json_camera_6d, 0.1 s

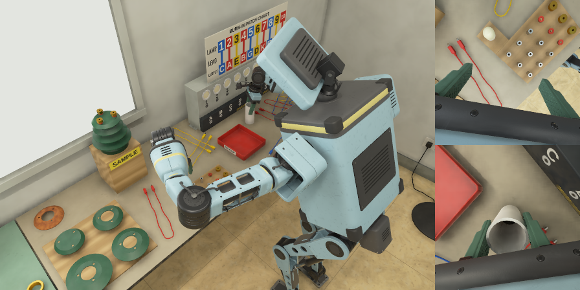R 170 -192 1782, -17 75 63, -22 -66 72, 50. L -164 93 1315, 10 56 82, 96 15 -22, 110. Base. Camera 1163, -3 -73 -68
{"right": {"position": [0.170, -0.192, 1.782], "rotation": [-0.959, 0.017, -0.282, -0.223, -0.656, 0.721], "gripper": 0.050}, "left": {"position": [-0.164, 0.093, 1.315], "rotation": [0.249, -0.817, 0.521, 0.963, 0.151, -0.224], "gripper": 0.110}, "base": [0.000, 0.000, 0.000]}

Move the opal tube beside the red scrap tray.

{"right": {"position": [0.169, -0.207, 1.755], "rotation": [-0.959, 0.016, -0.283, -0.224, -0.657, 0.720], "gripper": 0.047}, "left": {"position": [-0.164, 0.093, 1.315], "rotation": [0.249, -0.817, 0.521, 0.963, 0.151, -0.224], "gripper": 0.110}, "base": [0.000, 0.000, 0.000]}
